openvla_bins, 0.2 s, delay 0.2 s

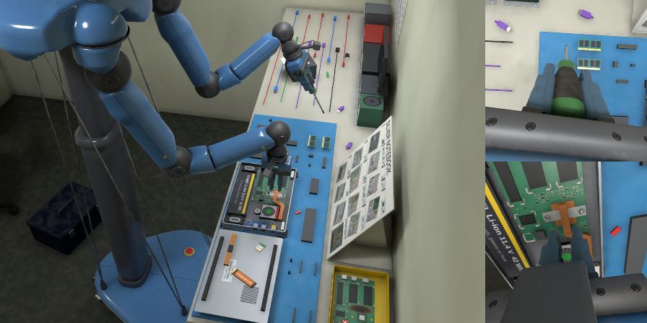R 111 80 1664, 1 74 67, 98 13 -16, 16. L 244 -285 1847, 47 72 51, -31 68 -67, 30. Base. Camera 1259, -1 -74 -67

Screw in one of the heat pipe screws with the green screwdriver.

128 119 119 128 128 128 45 128 119 119 128 128 128 54 128 128 128
